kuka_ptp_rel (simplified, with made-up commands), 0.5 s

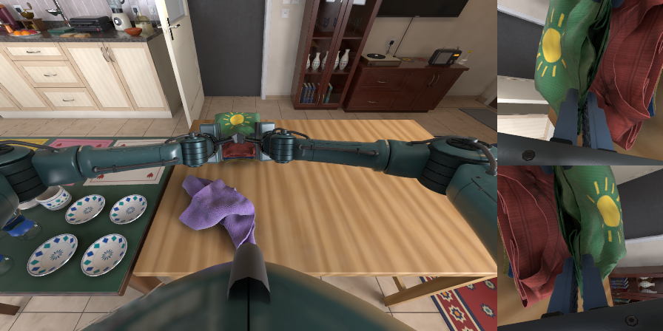R joints 77 27 -95 95 15 -50 -3, 622 -18 904, 83 30 -47, 48 3 88, 7. L joints 76 35 -95 101 13 -55 1, 617 90 904, 87 -18 -46, -48 -4 -88, 7. Torso joints 349. Base. Head 0 45. Camera 111 0 1280, 71 0 -71, 0 -100 0

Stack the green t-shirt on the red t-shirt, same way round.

R: PTP_REL {A1 -1.03, A2 0.40, A3 -0.16, A4 0.80, A5 -0.70, A6 -0.33, A7 0.54}
R: GRIP(0.5)
L: PTP_REL {A1 -1.08, A2 0.20, A3 -0.22, A4 0.72, A5 -0.76, A6 -0.43, A7 0.56}
L: GRIP(4.3)
